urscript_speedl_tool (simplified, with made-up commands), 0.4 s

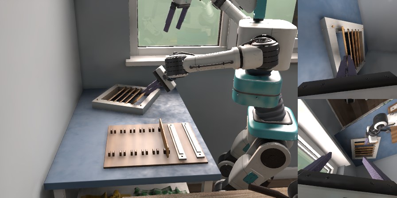R 127 184 1469, -29 94 18, -54 0 -84, 128. L -20 508 1346, -71 64 29, -61 -77 20, 5. Base. Camera 572, 0 38 93, 100 0 0

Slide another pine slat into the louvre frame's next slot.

right: speedl(in_tool([0.000, 0.000, 0.000, 0.00, 0.00, 0.00]), a=5)
right: rq_move(0)
left: speedl(in_tool([-0.002, -0.002, 0.058, 0.00, 0.08, 0.01]), a=5)
left: rq_move(255)
set_base([0.000, 0.000, 0.000])
